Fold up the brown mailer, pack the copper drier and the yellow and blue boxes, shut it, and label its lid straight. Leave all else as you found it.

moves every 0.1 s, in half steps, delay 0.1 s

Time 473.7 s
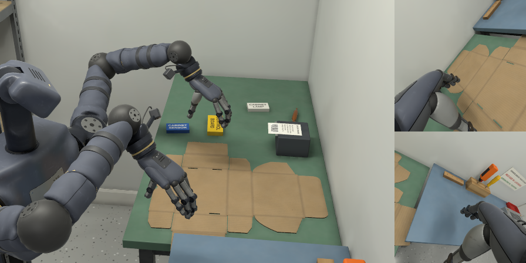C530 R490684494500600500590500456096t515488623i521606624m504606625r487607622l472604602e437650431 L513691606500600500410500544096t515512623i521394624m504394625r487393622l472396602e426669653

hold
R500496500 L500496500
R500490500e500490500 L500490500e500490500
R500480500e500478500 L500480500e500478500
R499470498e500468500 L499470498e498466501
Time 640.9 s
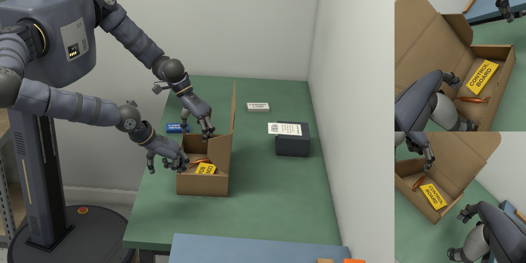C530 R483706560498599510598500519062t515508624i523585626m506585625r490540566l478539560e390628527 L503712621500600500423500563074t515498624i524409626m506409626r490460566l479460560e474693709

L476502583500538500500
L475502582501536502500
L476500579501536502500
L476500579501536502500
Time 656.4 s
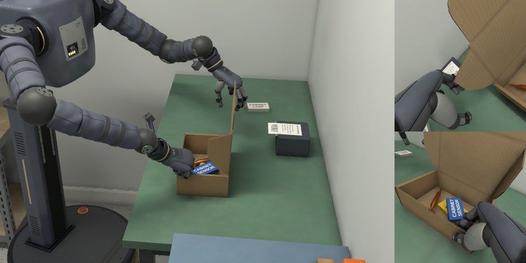C530 R493726586498592539599497513000t517538625i520550624m506548624r489544557l476541553e407644534 L533702651502600499408503539045t515483625i524423625m506423625r490460566l478461559e479684729

L508508483503528505500
L504508485501526504500
L486506493499518503500
L467504498500506500500
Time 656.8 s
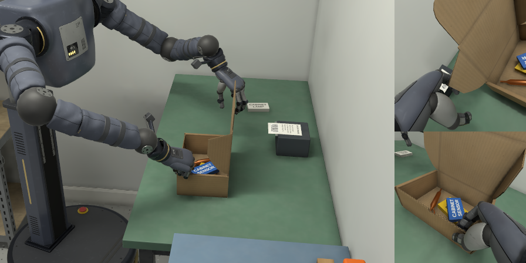C530 R493726586498592539599497513000t517538625i520550624m506548624r489544557l476541553e407644534 L533703649499600500418499557045t515483625i524423625m506423625r490460566l478461559e480683730

L457504493497498495500
L457506486494496492500i500501500
L459508474490492485500e478522510
L462508468484488479500i501502500
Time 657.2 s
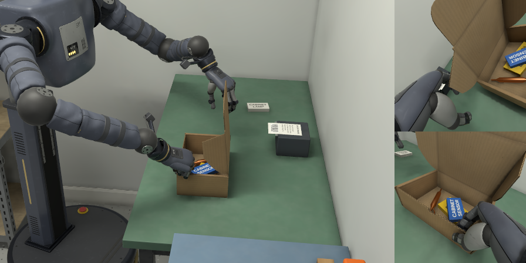C530 R493726586498592539599497513000t517538625i520550624m506548624r489544557l476541553e407644534 L524703648503600498419504558046t515483625i523422626m506423625r490460566l478461559e477685733

L468510463479486476500i501502500
L478510460478488474500
L486512457477490472500
L493512457477490472500
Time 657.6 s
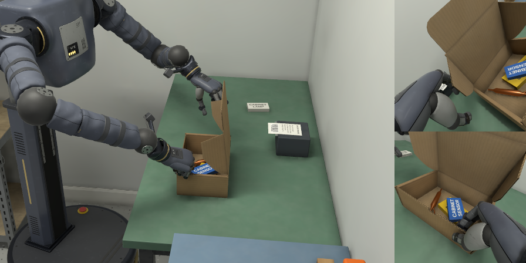C530 R493726586498592539599497513000t517538625i520551624m506548624r489544557l476541553e407644534 L517704642521597486416526548045t515484625i523424625m506423625r490460566l478461559e469693734

L501514458476490471500i501500500
L507514457477490469500
L514516457479492468500i502499500
L521516455480492470500e463530469
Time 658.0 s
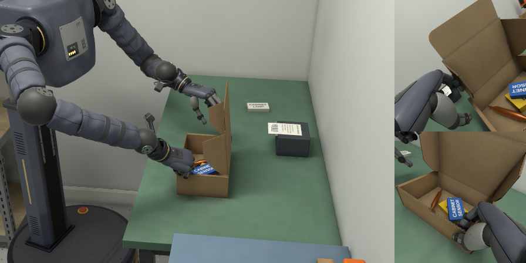C530 R493726586498592539599497512000t517538625i520551624m507548624r489544557l476541552e407644534 L517706634543586472421550534045t515484625i523425625m506423625r490460566l478461559e459702730

L529514457486490478500i502498500e477524458
L537512458491488487500e492516448
R485544503506500508500 L544510466497490495500i501497500
L547508476499492498500
